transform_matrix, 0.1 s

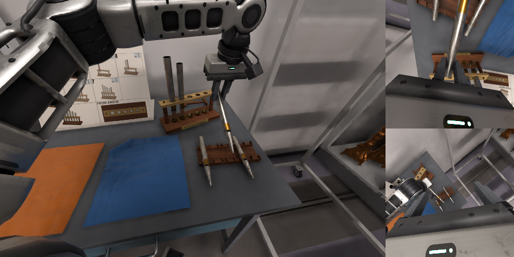R 428 -111 1279, 57 0 -82, 0 -100 0, 110. L 519 67 998, 20 15 -97, -49 87 3, 19. Base. Camera 121 26 1193, 73 23 -64, 30 -95 0
right matrix: 0.823 0.004 0.568 0.428 0.003 -1.000 0.003 -0.111 0.568 -0.001 -0.823 1.279; gripper: 0.110
left matrix: -0.847 -0.491 0.201 0.519 -0.469 0.870 0.149 0.067 -0.248 0.032 -0.968 0.998; gripper: 0.019
base: 0.000 0.000 0.000

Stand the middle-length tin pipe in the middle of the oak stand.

left matrix: -0.754 -0.545 0.368 0.529 -0.460 0.837 0.297 0.086 -0.470 0.055 -0.881 1.037; gripper: 0.015
